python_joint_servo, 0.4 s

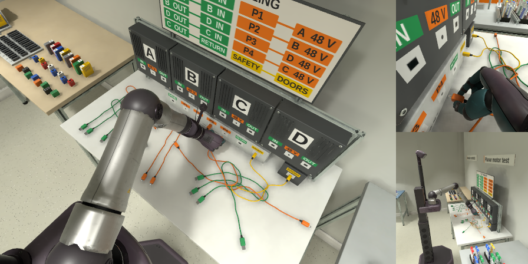R joints -23 79 -7 69 110 -44 4, 694 52 851, 57 -1 -82, -3 -100 0, 4, tips 16 32 124, 16 58 125, 7 45 62, -10 43 56, -22 42 51. Torso joints 825. Base. Camera 155 -194 1760, 46 32 -83, 60 -80 3
arm.servo_j([-0.393, 1.377, -0.117, 1.201, 1.914, -0.763, 0.068])
arm.gripper.move(0.004)
arm.move_thumb(0.016, 0.032, 0.124)
arm.move_index(0.016, 0.058, 0.125)
arm.move_middle(0.007, 0.045, 0.062)
arm.move_ring(-0.010, 0.043, 0.056)
arm.move_little(-0.022, 0.042, 0.051)
torso.move(0.825)
base.move(0.000, 0.000, 0.000)

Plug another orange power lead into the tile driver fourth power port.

arm.servo_j([-0.366, 1.390, -0.105, 1.155, 1.911, -0.753, 0.012])
arm.gripper.move(0.000)
arm.move_thumb(0.017, 0.041, 0.122)
arm.move_index(0.017, 0.050, 0.122)
arm.move_little(-0.021, 0.042, 0.051)
